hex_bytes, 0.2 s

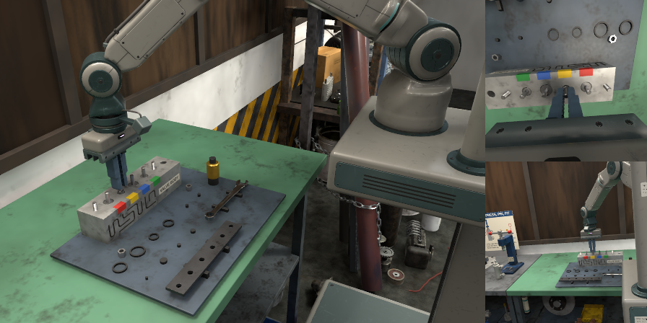R -250 457 761, 1 100 0, -45 1 -89, 6. Base. Camera 556, 0 47 88, 100 0 0

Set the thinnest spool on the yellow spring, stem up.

800800849800800800FFF800800800
